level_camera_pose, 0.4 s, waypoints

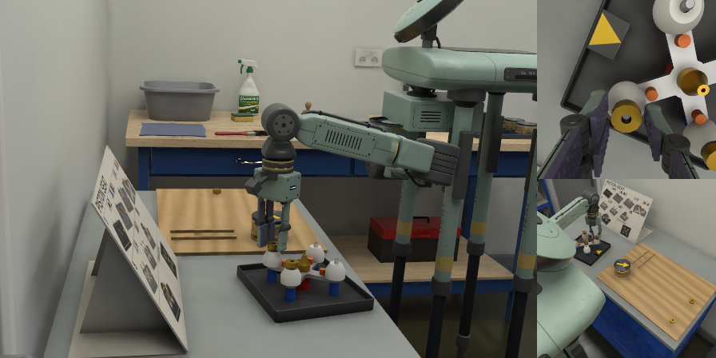R 35 462 1276, 0 100 0, 74 0 -67, 31. Base. Camera 1415, 1 25 97, 100 -5 0
R509615569500600500574500433031 B500500500

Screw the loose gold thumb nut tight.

R509615569500600500599500515031
